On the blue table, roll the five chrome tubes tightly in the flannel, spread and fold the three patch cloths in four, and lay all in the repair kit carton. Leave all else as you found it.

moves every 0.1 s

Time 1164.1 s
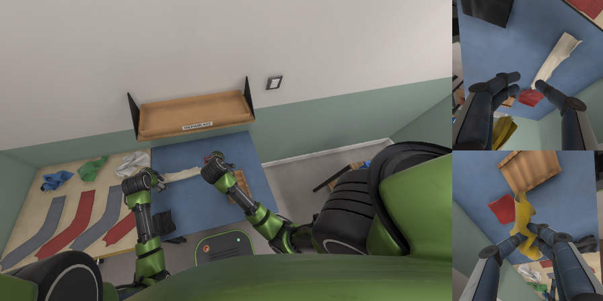C559 R488686336491598516486515402000t500493645i512506647m488506647e553657255 L421700323522597513445501584024t500521646i512480646m488480646e448656221

R502494501500501500500
R504488502501502500500
R507480505501503500500
R509473507502504500500
R511468509502506499500
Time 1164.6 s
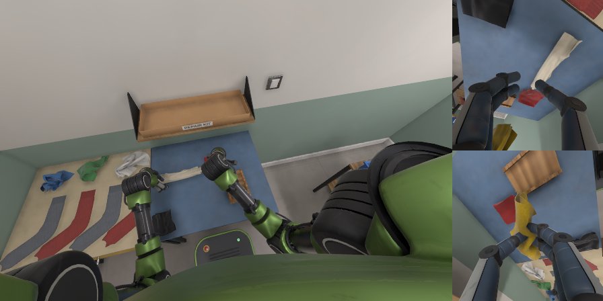C559 R490679338492598518482516403000t500493645i512506647m488506647e552657256 L421700323522597513445501584024t500521646i512480646m488480646e448656221

R512464511502507499500
R512463512502507499500
R512463512502506499500
R512463512502506499500
R511463512502506499500
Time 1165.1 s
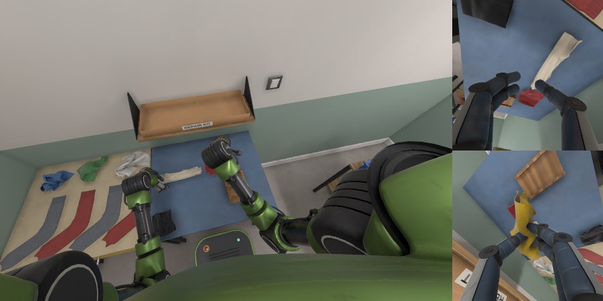C559 R493662344495598521474519405000t500493645i512506647m488506647e544656263 L418700323522597514445501583024t500521646i512480646m488480646e447656221

R511463513502507499500
R511463513502507499500
R511463514503507499500
R510463513503507499500
R510463513503507499500
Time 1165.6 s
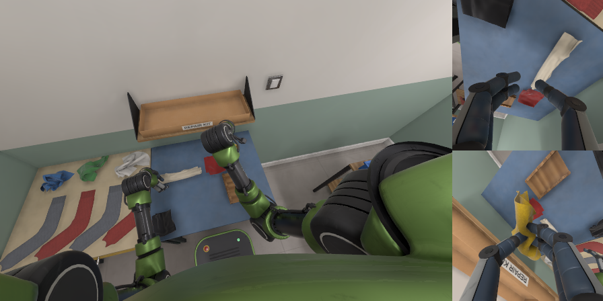C559 R497648350498597525466523409000t500493645i512506647m488506647e537654272 L418700323522597514445501583024t500521646i512480646m488480646e447656221

R510462513503506499500
R510462513503506499500t500526484
R510462513503506499500
R510463513503506499500
R509463514504506498500
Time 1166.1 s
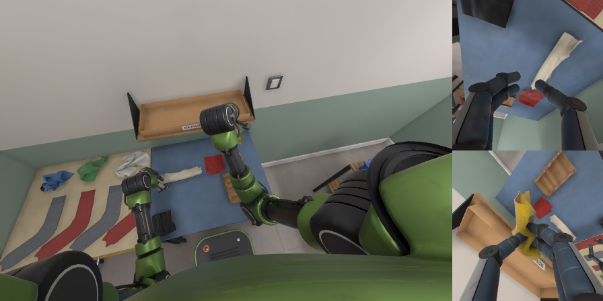C559 R502630357502596530457527414000t500493645i512506647m488506647e528650283 L418700323522597514445501583024t500521646i512480646m488480646e447656221

R509463515504507498500
R509464516504507499500
R509467519504508499500
R508470523504509499500
R506475527504513498500
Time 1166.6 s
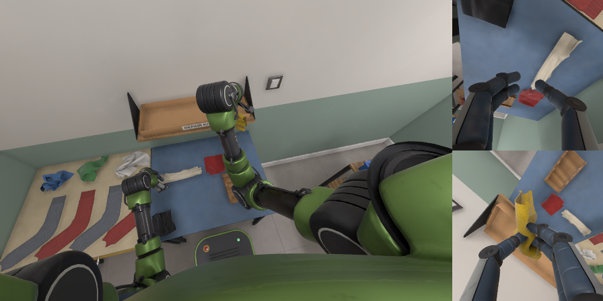C559 R505616366508594534448533422000t500493644i512506647m488506647e520643295 L418700323522597514445501583024t500521646i512480646m488480646e447656220

R505480531504516499500
R503485534503518499500
R501487536503518499500
R499490538502518499500
R498492538503518499500
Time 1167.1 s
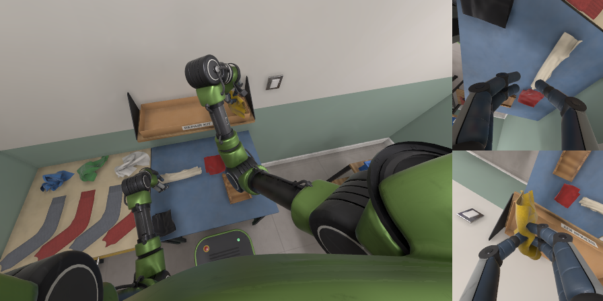C559 R506610382519592534429537439000t500493644i512506647m488506647e514633307 L418700323522597514445501583024t500521646i512480646m488480646e447656220

R496495538502518500500
R494497538502518501500
R493499539502517501500
R493500539502517501500
R493500537502516501500
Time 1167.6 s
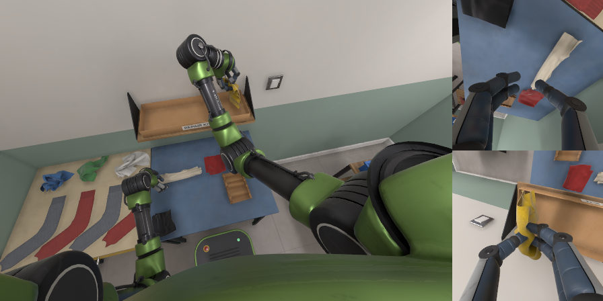C559 R503609399527592530416537461000t500493644i512506647m488506647e510621318 L418700323522597514445501583024t500521646i512480646m488480646e447656220

R493501533501515502500
R495501527501512502500
R497501519501509501500
R499500510
R500499504501502500500
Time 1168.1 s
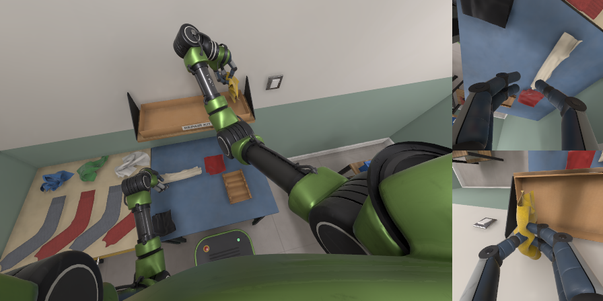C559 R501610409530592526410537475000t500493644i512506647m488506647e507609326 L419700322522597514445501583024t500521646i512480646m488480646e447656220

R501499500
hold
hold
hold
hold
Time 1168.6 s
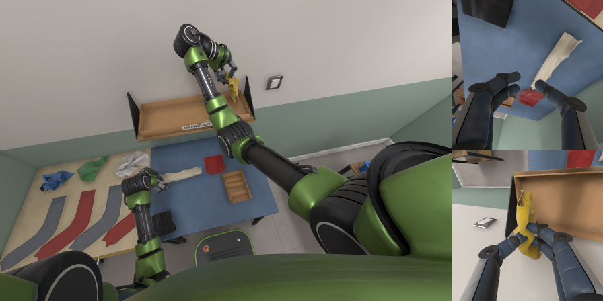C559 R500610409530592527410537475000t500493644i512506647m488506647e507608326 L418700323522597514445501583024t500521646i512480646m488480646e447656220

hold
R502499498
hold
hold
hold
R503502499
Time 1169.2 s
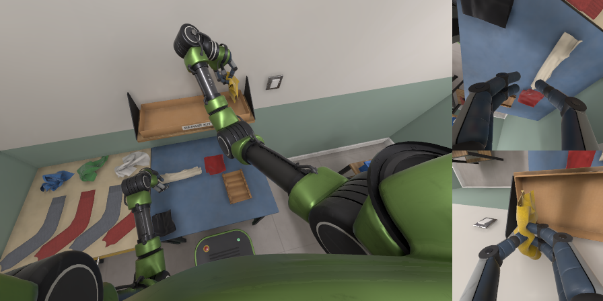C559 R501610409530592527410537475000t500493644i512506647m488506647e507609326 L418700323522597514445501583024t500521646i512480646m488480646e447656220

R504505499499501501500
R506509500
R508513500498502500500
R509517500498502500500
R510518500498503500500
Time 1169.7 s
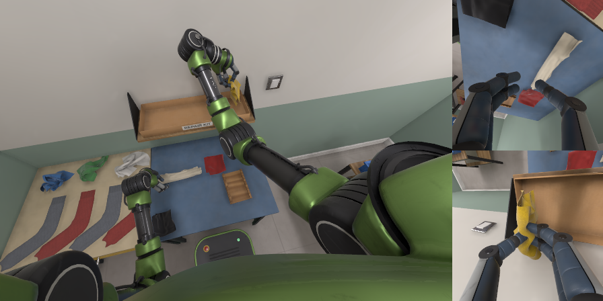C559 R503614409530592524410536476000t500493644i512506647m488506647e509610326 L418700323522597514445501583024t500521646i512480646m488480646e447656220

R510519501498503500500
R509519501498503499500
R507520500498502499500
R506521499498502500500
R505521499
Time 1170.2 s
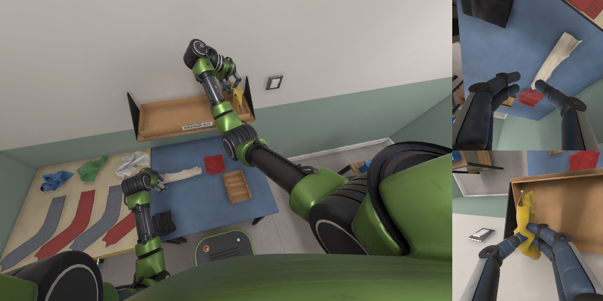C559 R506624410532593520409536479000t500493644i512506647m488506647e511612326 L418700323522597514445501583024t500521646i512480646m488480646e447656220

R505520499499501500500
R505520499499500500500
R504521499498500500500
R503521499498501500500
R501520499
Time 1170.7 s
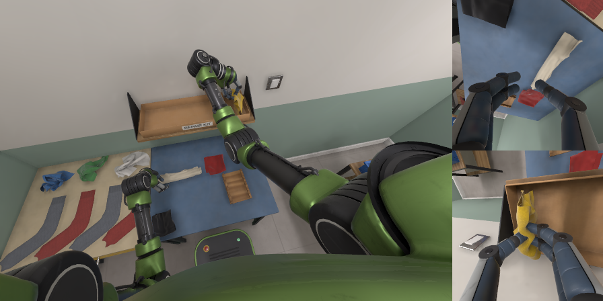C559 R508634410532593517409536479000t500493644i512506647m488506647e513615325 L418700323522597514445501583024t500521646i512480646m488480646e447656220

R495517498499501499500
R489514496
R484511495499500500500
R482510494
R482510494499500501500
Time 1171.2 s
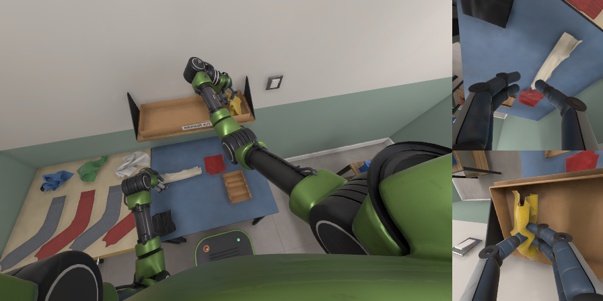C559 R503639409533593516409536479000t500493644i512506647m488506647e511615324 L418700323522597514445501583024t500521646i512480646m488480646e447656220

R483511495498500502500
R485512495498501503500
R486513495498501504500
R486514495498500504500
R487515496498500505500
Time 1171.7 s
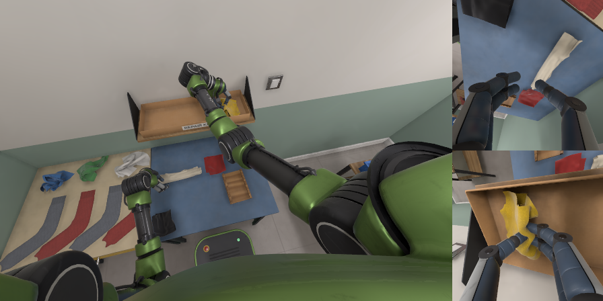C559 R495646407529595512408531478000t500493644i512506647m488506647e508613324 L419700323522597514445501583024t500521646i512480646m488480646e447656220

R488516496497500506500
R490517496496501507500
R492517497496501508500
R494516498497501507500
R496513498498500506500
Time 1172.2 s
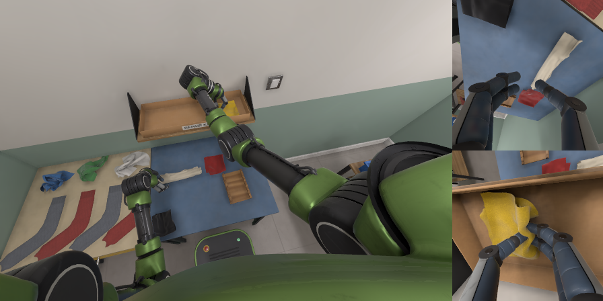C559 R490654406520598507405521478000t500493644i512506647m488506647e508611325 L419700323522597514445501583024t500521646i512480646m488480646e447656220

R497509498498500505500
R499505498
hold
R501500498500500500500
hold
hold
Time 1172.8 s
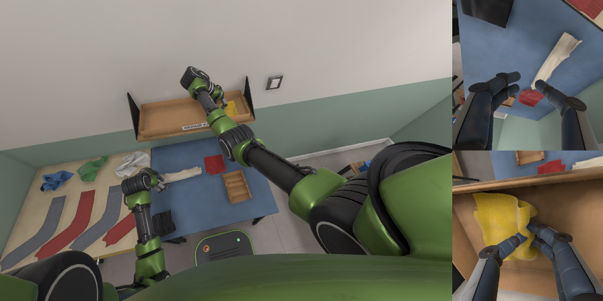C559 R489656406516598506404517477000t500493644i512506647m488506647e508611325 L419700323522597514445501583024t500521646i512480646m488480646e447656220

R501500499499500502500
R501501499499500504500
R501502499499500505500
R501503499499500506500
R502503499499500506500
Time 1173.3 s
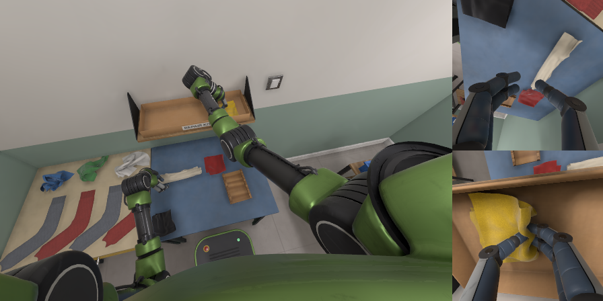C559 R489657406511599504403511477000t500493644i512506647m488506647e510612325 L418700323522597514445501583024t500521646i512480646m488480646e447656220

R502503499499500506500
hold
hold
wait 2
R500503498i500477487m500477487
R499503498t500515491i500487492m500487492
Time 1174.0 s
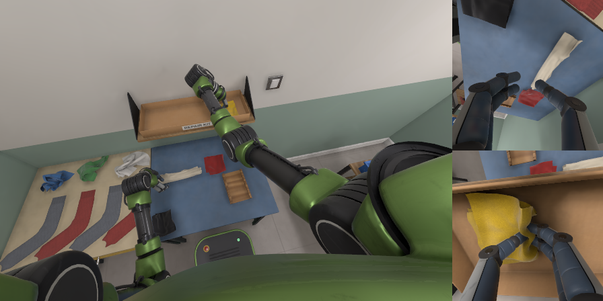C559 R489657406507600504403507477000t500493644i512506647m488506647e511613325 L418700323522597514445501583024t500521646i512480646m488480646e447656220

R497503498t500495499i500506498m500506498
R496503498t500480501i500514499m500519499
R496502498t500477502i500518500m500521500
R496501497t500478502i500523501m500522501
R496501497t500484501i500521501m500518501
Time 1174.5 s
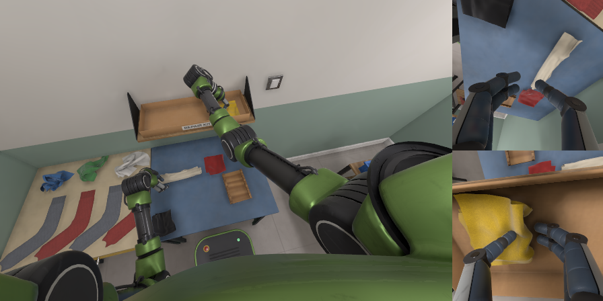C559 R487657406506600504403507477035t500471645i512522645m488524645e510612325 L418700323522597514445501583024t500521646i512480646m488480646e447656220

R496501497t500494500i500518501m500514501
R496502497t500502500i500514501m500511501
R496502497t500505500m500507501
R496502497t500505500i500507501m500504501
R496502497i500504502m500502501
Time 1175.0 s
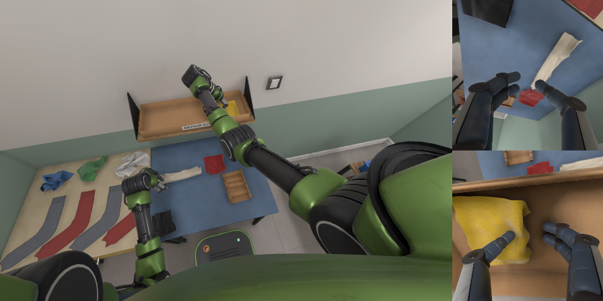C559 R485657405506600504403507477045t500471645i512533645m488532646e509612325 L418700323522597514445501583024t500521646i512480646m488480646e447656220

R496503497i500503502m500501501
R496502497i500502502m500500501
R497500497501499498500i500502502m500500501
R497496497502498497500i500502503m500500502
R497491497504497496500m500499501
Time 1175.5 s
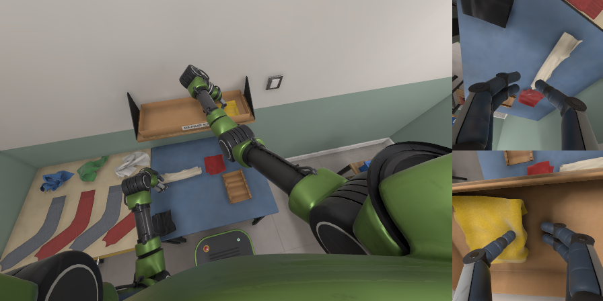C559 R484656405508600505403509476042t500472645i512530647m488532647e508612325 L418700323522597513445501583024t500521646i512480646m488480646e447656220

R497485497506496495500i500502502m500497501
R498480497506493494500i500498499m500496499
R499478497505491494500i500495498
R500477496504489495500
R500478496504489496500
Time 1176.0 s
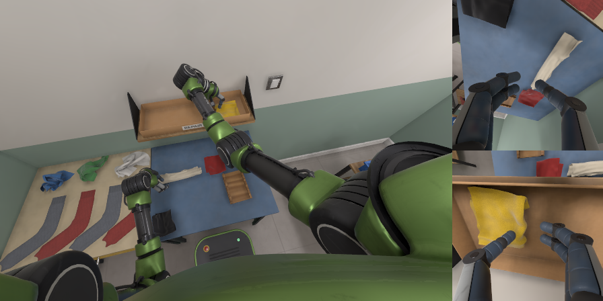C559 R483648404514598514408518465039t500472645i512528647m488527647e507615321 L419700323522597514445501583024t500521646i512480646m488480646e447656220

R501479497504490496500
R501480497503491497500
R501484497502493497500
R501488497502495498500
R501492498501497499500
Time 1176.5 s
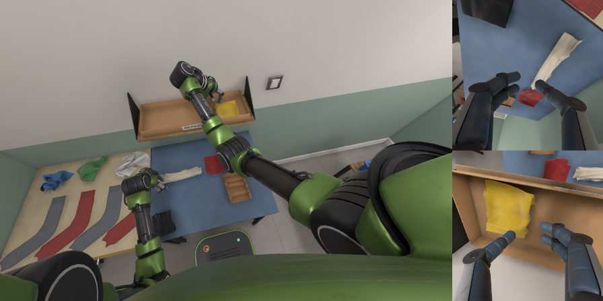C559 R483641403516597520413524456039t500472645i512527646m488527646e507618318 L418700323522597514445501583024t500521646i512480646m488480646e447656220

R501496498
hold
hold
R503496495500497500500
R505493490499494501500
R508489483499489501500
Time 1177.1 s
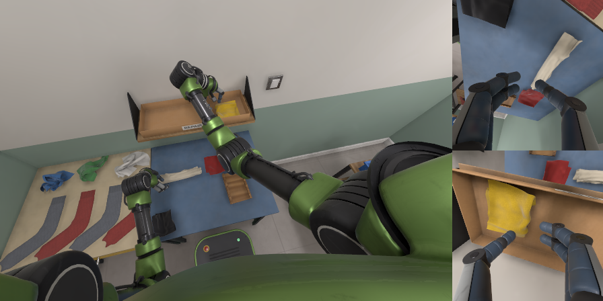C559 R484639402515597520415523452039t500472645i512527646m488527646e507620317 L419700323522597513445501583024t500521646i512480646m488480646e447656220

R511487477498486501500
R514487472498483501500
R516489469498481502500
R517494467498480502500
R518497466498479501500
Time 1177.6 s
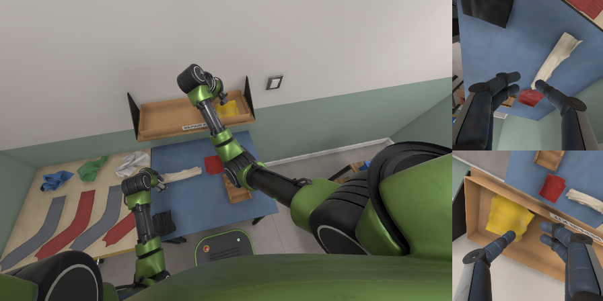C559 R489634391508598520429520432039t500472645i512527646m488527646e514631309 L419700323522597514445501583024t500521646i512480646m488480646e447656220

R518503464498479501500
R519507463499480501500
R519513462500480501500
R519516463500480501500
R518520467500480501500
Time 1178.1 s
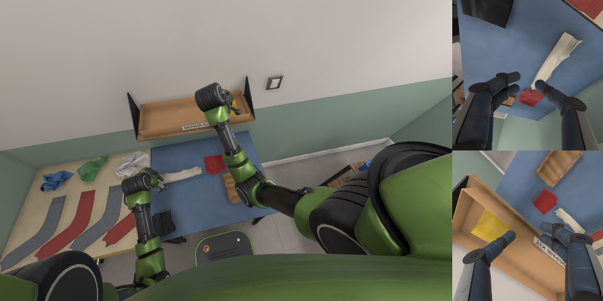C559 R496638375500598521454518413039t500472645i512527646m488527646e525644295 L418700323522597514445501583024t500521646i512480646m488480646e447656220

R516523471500480501500
R513530476499480500500
R511537480498481498500
R510543485498484497500
R508545487498485497500
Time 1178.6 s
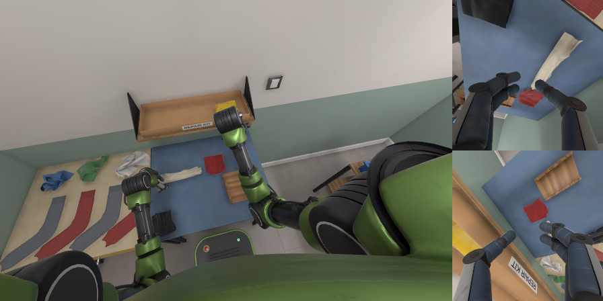C559 R501650366495598519479517404039t500472645i512527646m488527646e536653279 L418700323522597514445501583024t500521646i512480646m488480646e447656221

R507547489498487498500
R506548491498487498500
R505549492499488498500
R503549494499488498500
R502549496499489498500
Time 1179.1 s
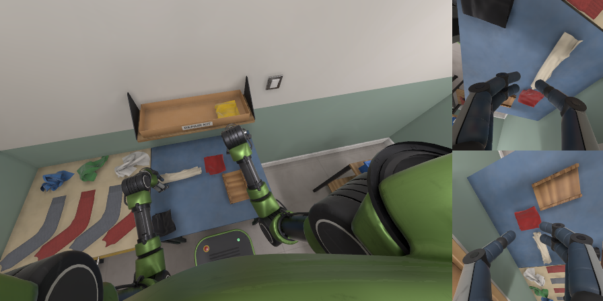C559 R504673362496599515501515401039t500472645i512527646m488527646e545656267 L418700323522597514445501583024t500521646i512480646m488480646e447656221

R501549497498490498500
R501549499498492498500
R500548500498494499500
R500548501498495499500
R500548501497495499500
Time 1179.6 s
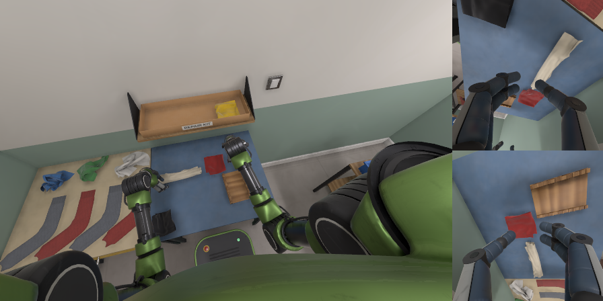C559 R504693362497599511512511401039t500472645i512527646m488527646e547656263 L418700323522597514445501583024t500521646i512480646m488480646e447656221

R500546502497495499500
R500542504498496499500
R499534504499497500500
R499525504499498500500
R500514502
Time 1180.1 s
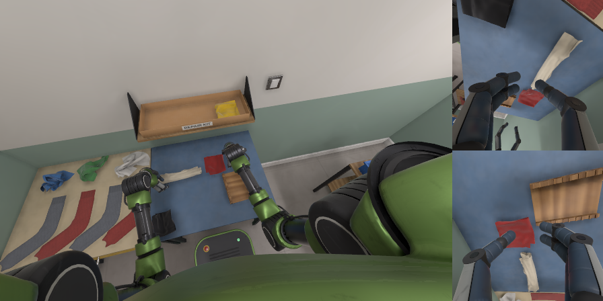C559 R504713364498600507519507402039t500472645i512527646m488527646e546656265 L418700323522597514445501583024t500521646i512480646m488480646e447656221

hold
hold
hold
R500499499 B500501500
B500509500
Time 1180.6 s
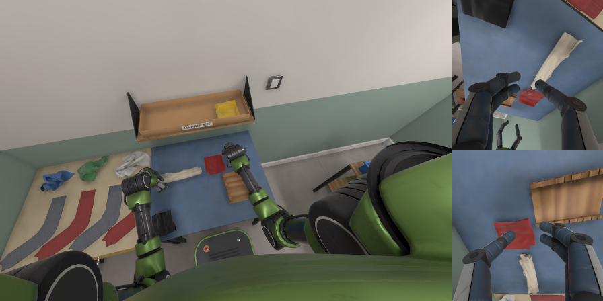C559 R504714364498600507519507402039t500472645i512527646m488527646e546656265 L418700323521597513445501583024t500521646i512480646m488480646e447656221

B500523500
B501537500
B501542500
B501539499
B500527499
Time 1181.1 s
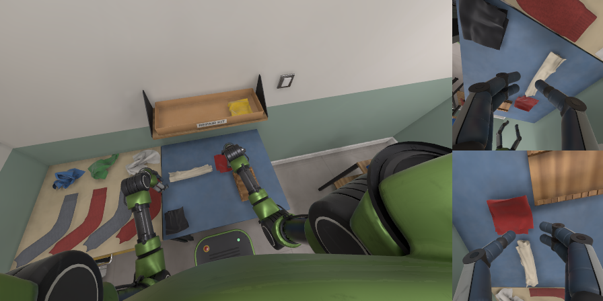C559 R499718360499600507519507402039t500472645i512527646m488527646e544660262 L414704320522597514445501584024t500521646i512480646m488480646e445660218

hold
hold
hold
hold
hold
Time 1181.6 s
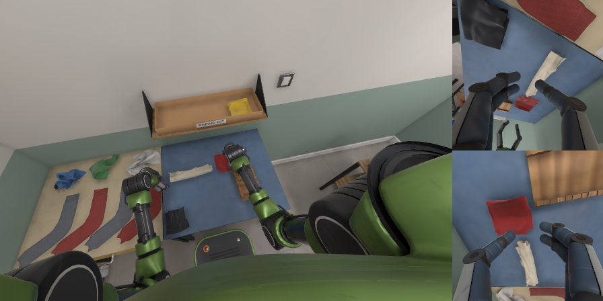C558 R506714364498600506518507402039t500472645i512527646m488527646e546655265 L420698324521597513445500584024t500521646i512480646m488480646e446655221

hold
hold
hold
hold
hold
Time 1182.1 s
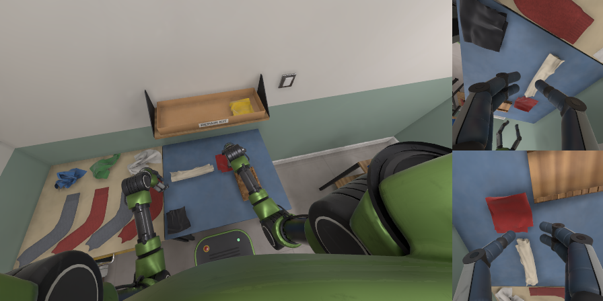C558 R506715366498600507518507402039t500472645i512527646m488527646e547656267 L419700327522597513446501584024t500521646i512480646m488480646e447656224

hold
hold
R499504500
R498510501
R498519502500499500500
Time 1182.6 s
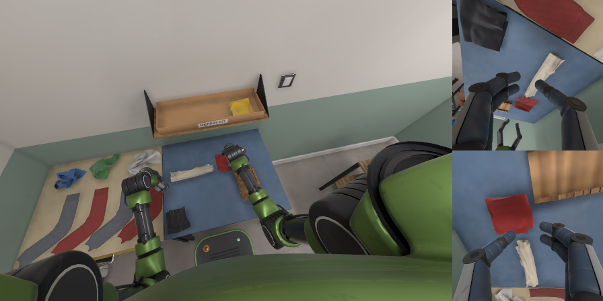C559 R501720361498600506519507402039t500472645i512527646m488527646e543660262 L416703320522597513445501584024t500521646i512480646m488480646e444659218

R498526504500498500500
R498531505
R498534506500498500500
R498536505499497500500
R498536504
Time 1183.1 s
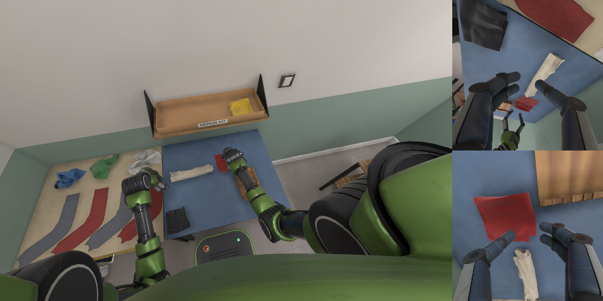C559 R500735364498600505522506403039t500472645i512527646m488527646e540659267 L415703320522597513445501584024t500521646i512480646m488480646e443659218

R498533503500497499500
R499530502500498499500
R500525502500498500500
R501521501499499500500
R501517501499499500500
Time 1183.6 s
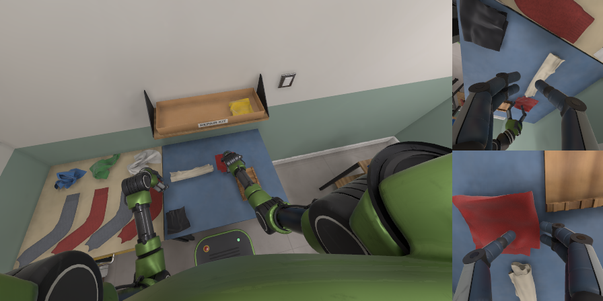C559 R499747365499600504525504403039t500472645i512527646m488527646e538658273 L416703320522597513445501584024t500521646i512480646m488480646e443659217

R500515500
R500512500
R500509499499499500500
R500505499
hold
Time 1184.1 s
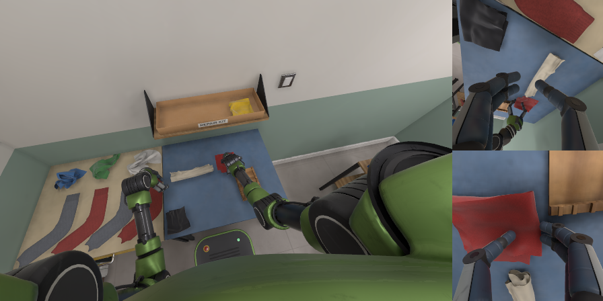C559 R499752365499600503526503404039t500472645i512527646m488527646e536657276 L416703320522597513445501584024t500521646i512480646m488480646e443659217

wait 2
R500500500t500505500i500495500m500495500
R500500502
R500500503t500505500
R500500503t500505500i500495500m500495500
R499500502t500505500i500495500m500495500
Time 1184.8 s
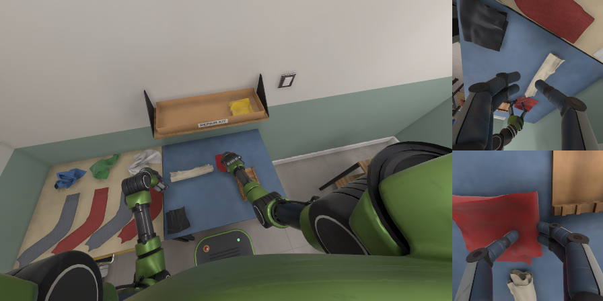C559 R499752366499600503526503404029t500477645i512523646m488523646e536656278 L416703320522597513445501584024t500521646i512480646m488480646e443659218

R499500502t500505500m500495500
R500500502t500505500i500495500m500495500
R500500503t500505500i500495500m500495500
R500500503t500505500m500495500
R499500503t500505500i500495500m500495500
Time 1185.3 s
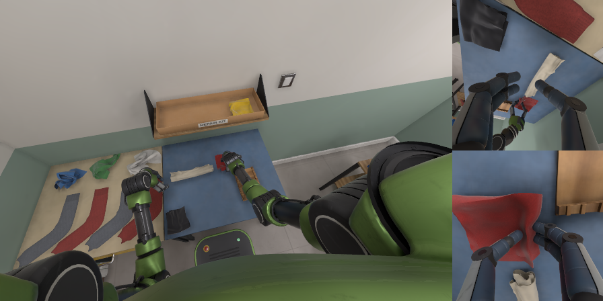C559 R499752367499600503526503404016t500483645i512516647m488516647e535656279 L416703320522597513445501584024t500521646i512480646m488480646e443659218

R499500503t500505500i500495500m500495500
R499500503t500505500i500495500m500495500
R500501503t500505500i500495500m500495500
R500501502t500505500i500494500m500494500
R500501501t500505500i500494499m500493499
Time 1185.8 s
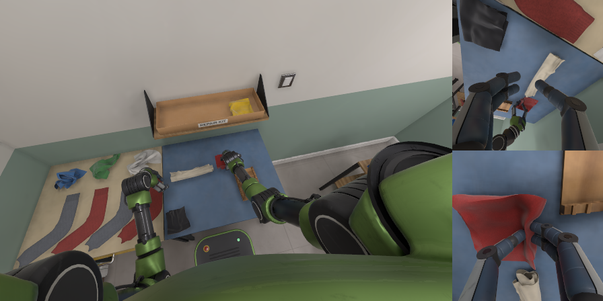C559 R502748371499600503526503403005t500490646i512511648m488511648e538651283 L419700322522597513445501584024t500521646i512480646m488480646e446656219

Rt500500499i500493499m500492499
Ri500492499m500492499
Rm500497499
Rt500501500i500492499
Rt500506498i500494497m500493497
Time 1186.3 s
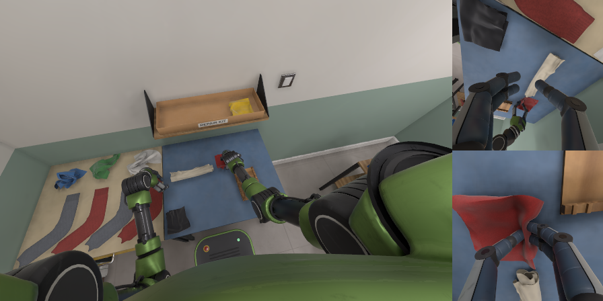C559 R502748371499600503526503403003t500487646i512507648m488508648e537651283 L419700322522597513445501584024t500521646i512480646m488480646e446656220

Rt500516493i500487493m500484493
Rt500526486i500479488m500476488
Rt500528484i500477487m500475487
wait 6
R500499500501500500500
R500496500
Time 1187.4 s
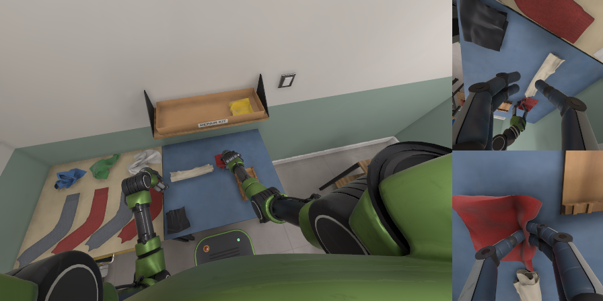C559 R502748371499600503526503403001t500488645i512505647m488507647e537651283 L419700322522597513445501584024t500521646i512480646m488480646e446656219

R500492499502501500500
R500488499502501501500
R501485498502501501500
R501484499502501501500
R501484499503501500500
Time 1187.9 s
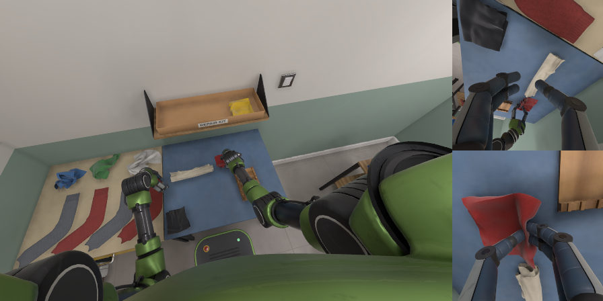C559 R498747369498600506525506403001t500488645i512505647m488507647e536656277 L416703320522597513445501584024t500521646i512480646m488480646e443659217

R500485499
R500488499502500500500
R500491500
R501495499
hold
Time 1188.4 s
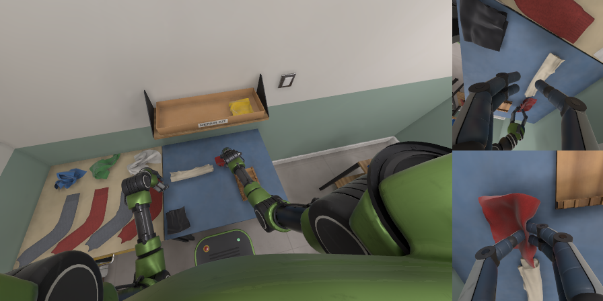C559 R498742369498600508524508403001t500488645i512505647m488507647e537657274 L416703320522597513445501584024t500521646i512480646m488480646e443659218

hold
hold
R500495499
R500491499501501501500
R500485499
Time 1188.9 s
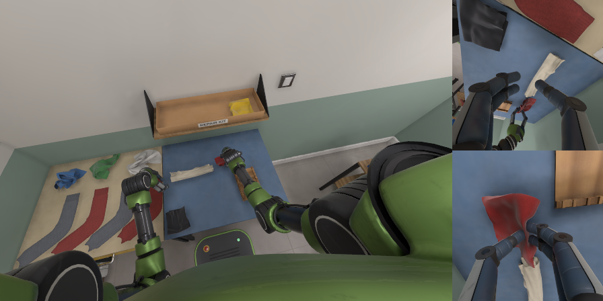C559 R498740369498600509524509403001t500488645i512505647m488507647e538657273 L416703320522597513445501584024t500521646i512480646m488480646e443659217

R501480498502501501500
R502476497502501500500
R502474496502502500500
R501473496
R501472495501502501500
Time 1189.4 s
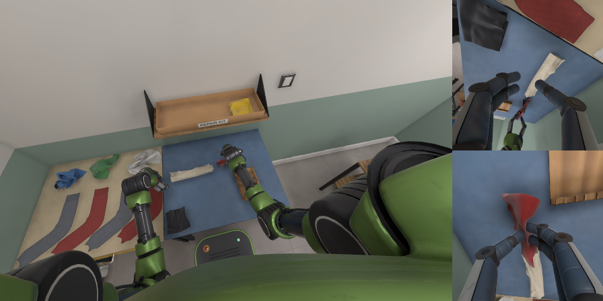C559 R499730368498599511522511403001t500488645i512505647m488507647e540658269 L416703320522597513445501584024t500521646i512480646m488480646e443659218

R501472495501502501500
R502472494501503501500
R502472492501503501500
R502471491501504501500
R502468489502504501500
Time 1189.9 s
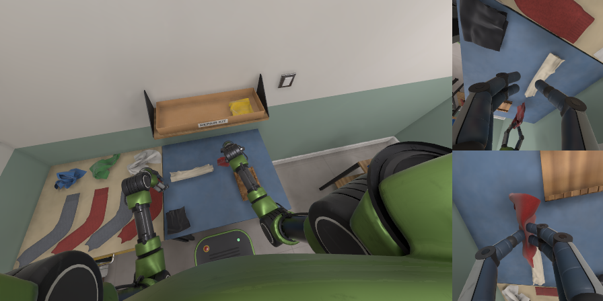C559 R499717366496599513517514402001t500488645i512505647m488507647e542659264 L416703320522597513445501584024t500521646i512480646m488480646e443659218

R503464488502505500500
R503461488502505501500
R503460489502507501500
R502460490502508502500
R502459491502509502500
